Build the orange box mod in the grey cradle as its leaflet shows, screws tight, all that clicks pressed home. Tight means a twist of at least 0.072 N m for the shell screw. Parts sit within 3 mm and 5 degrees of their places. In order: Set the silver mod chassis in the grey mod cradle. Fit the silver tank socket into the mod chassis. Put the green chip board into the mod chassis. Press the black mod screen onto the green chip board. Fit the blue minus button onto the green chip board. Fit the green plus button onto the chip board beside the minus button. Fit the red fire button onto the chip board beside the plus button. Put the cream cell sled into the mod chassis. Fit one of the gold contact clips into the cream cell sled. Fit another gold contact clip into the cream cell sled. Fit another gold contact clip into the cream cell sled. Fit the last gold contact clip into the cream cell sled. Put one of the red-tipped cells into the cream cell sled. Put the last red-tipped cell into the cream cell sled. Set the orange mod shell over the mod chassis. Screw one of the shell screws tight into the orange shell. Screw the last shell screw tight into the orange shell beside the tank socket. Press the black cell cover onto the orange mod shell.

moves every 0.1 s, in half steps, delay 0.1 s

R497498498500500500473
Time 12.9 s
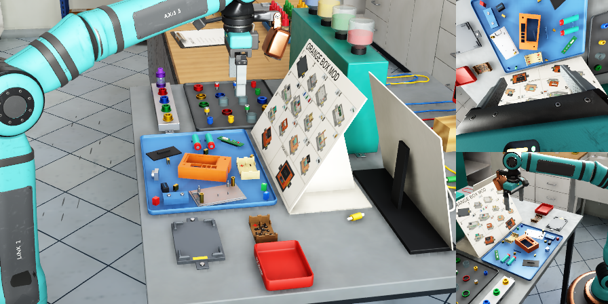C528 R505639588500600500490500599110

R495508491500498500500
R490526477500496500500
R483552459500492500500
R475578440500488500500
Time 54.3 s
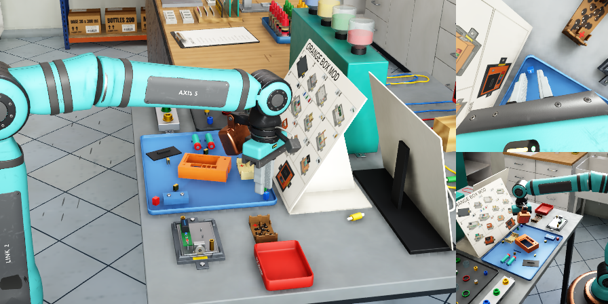C528 R520691558500600500438500421022

hold
R498504499
hold
R498498499500500500478
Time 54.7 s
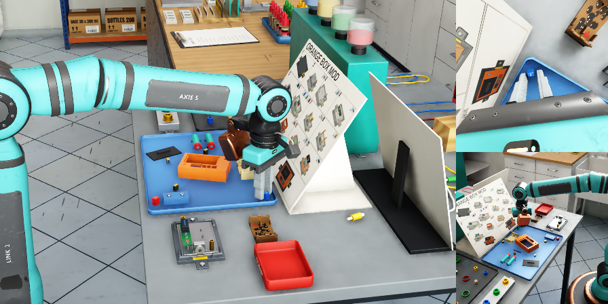C528 R520693558500600500438500421022

hold
hold
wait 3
R498468499
R497440498501502498500
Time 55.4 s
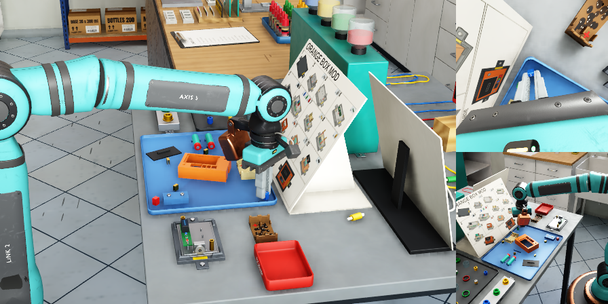C528 R520693558500600500438499421011

R490424490501518498500
R483432482500538500500
R475454473500560500500
R472474468500572500500
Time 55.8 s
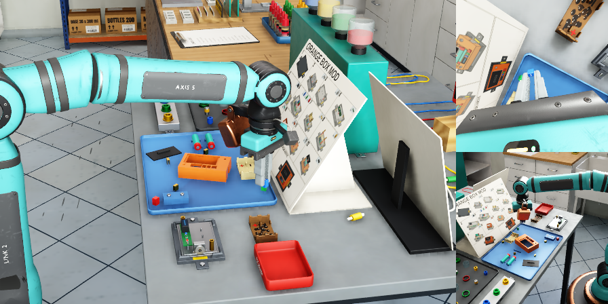C528 R519682556500600500429500430011

R468488466500580500500
R467494464500582500500
R467496464500582500500
R467498464500582500500
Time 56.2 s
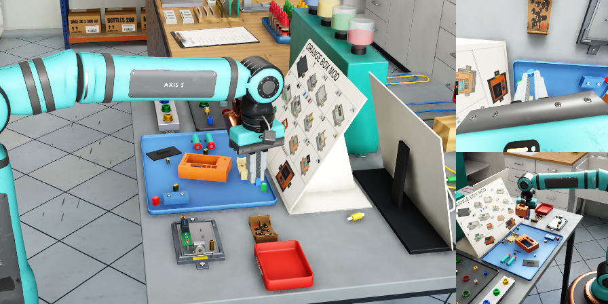C528 R514680551500600500407500463011

R468498466500582500500
R468498466500584500500
R467498464500584500500
R467498464500584500500
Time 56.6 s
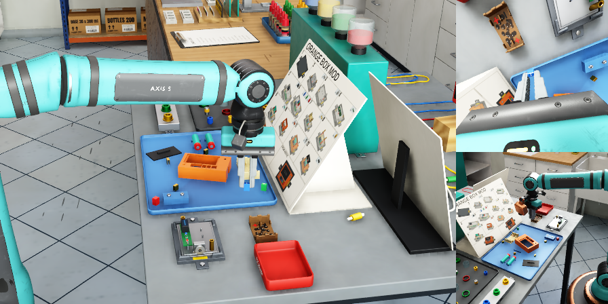C528 R509680545500600500401500516011

R467498464500582500500
R468498466500582500500
R468498466500582500500
R467498464498582499500
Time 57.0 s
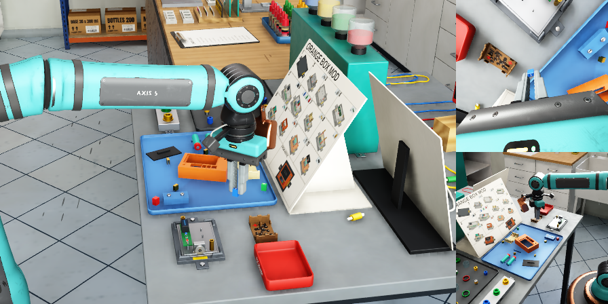C528 R504680540500600500416500555011

R467498464498582499500
R467496464500582500500
R468498466500582500500
R467498467500582500500
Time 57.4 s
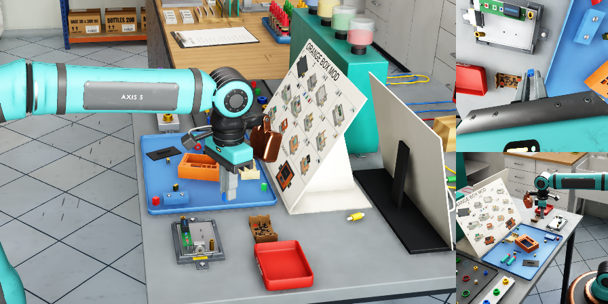C528 R498680533500600500457500590011

R467498467499582502500
R466498466500584500500
R467498464500584500500
R467498464500582500500
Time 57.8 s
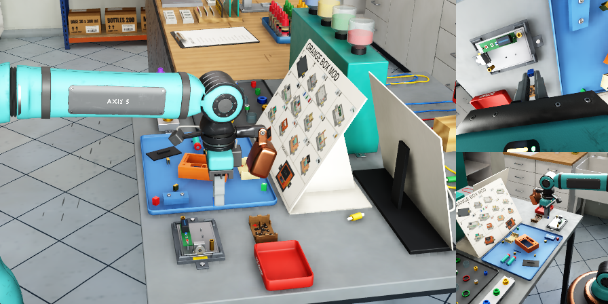C528 R493680528500600501504499600011

R468498466499582502500
R468498466499582502500
R467498467497582500500
R467498464498582499500
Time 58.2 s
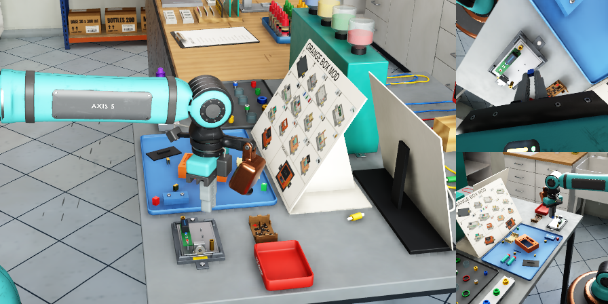C528 R488680522500600500549500587011

R466498466498582499500
R466498466500582500500
R468498466500582500500
R470500467500580500500
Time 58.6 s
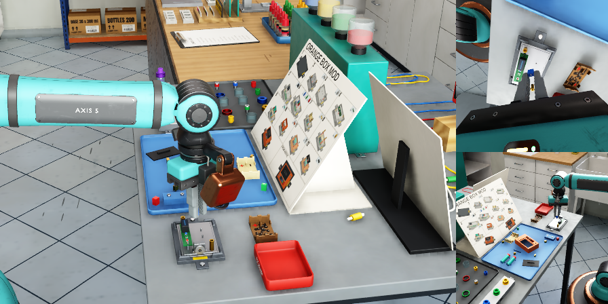C528 R483680516500600500584500554011

R474508472499570502500
R477516477499554502500
R485514486499534502500
R492508494500516500500
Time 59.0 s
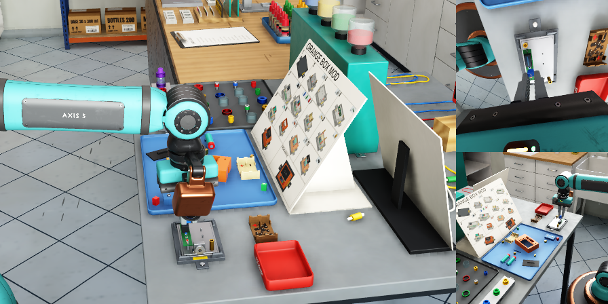C528 R479682512500600500598500519011

hold
hold
hold
R497500500
R497502500
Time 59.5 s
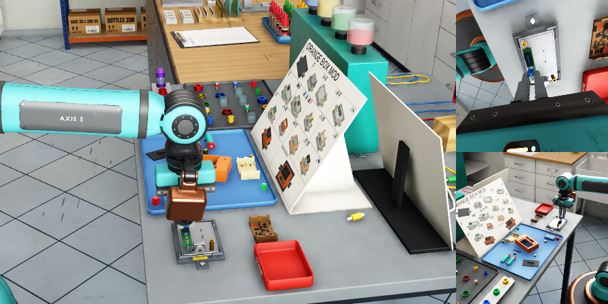C528 R478683511500600500599500514011

R499510502
R500518500
R500522500
R498520499
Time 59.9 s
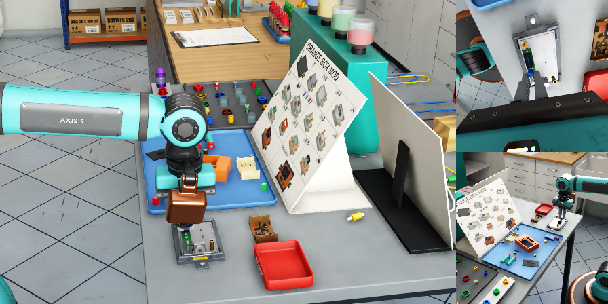C528 R478686511500600500599500514011

R497512500
hold
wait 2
R498504499
R498508499
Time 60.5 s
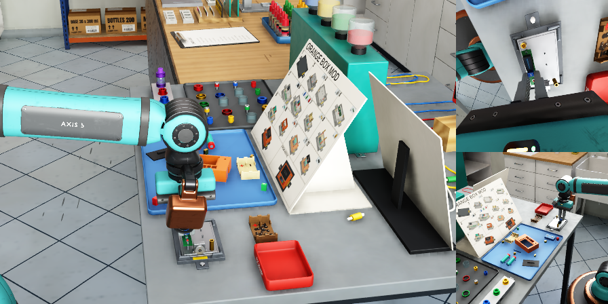C528 R478687511500600500599500514011

R498514499
R498516499
R498516499
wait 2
R498508499
R498500499
hold
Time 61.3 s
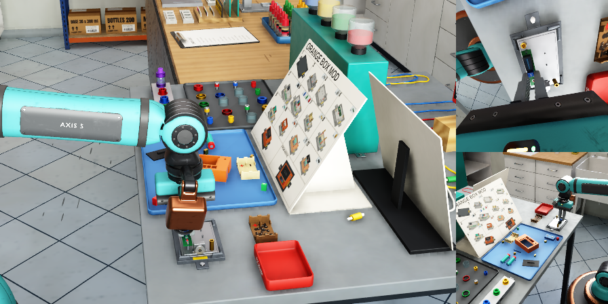C528 R478688511500600500599500514011

R498498499500500500510
R498498499500500500506
hold
hold
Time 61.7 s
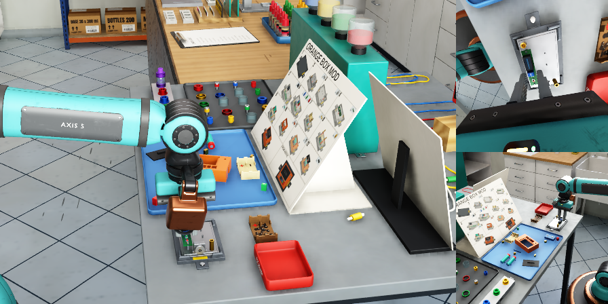C528 R478688511500600500599500514017

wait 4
R499498502
hold
hold
R497498500
hold
hold
R499476502
